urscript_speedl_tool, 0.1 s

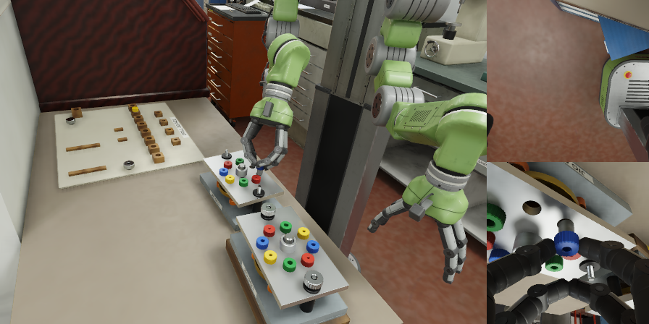R 64 411 650, -21 86 -46, 91 0 -41, 15, tips 18 -16 146, 18 15 146, -18 6 142, -18 -5 142. L 351 447 449, 0 100 0, -64 0 77, 126, tips 18 74 147, 18 -74 147, -18 -74 147, -18 74 147. Base. Camera 520, 4 53 84, 100 -7 0

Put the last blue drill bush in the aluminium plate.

speedl(in_tool([0.008, 0.002, 0.009, 0.00, 0.00, 0.00]), a=5) # right
rq_move(254) # right
set_thumb([0.000, 0.000, 0.000]) # right
set_index([0.000, 0.000, 0.000]) # right
set_middle([0.000, 0.000, 0.000]) # right
set_ring([0.000, 0.000, 0.000]) # right
speedl(in_tool([0.000, 0.000, 0.000, 0.00, 0.00, 0.00]), a=5) # left
rq_move(0) # left
set_thumb([0.000, 0.000, 0.000]) # left
set_index([0.000, 0.000, 0.000]) # left
set_middle([0.000, 0.000, 0.000]) # left
set_ring([0.000, 0.000, 0.000]) # left
set_base([0.000, 0.000, 0.00])
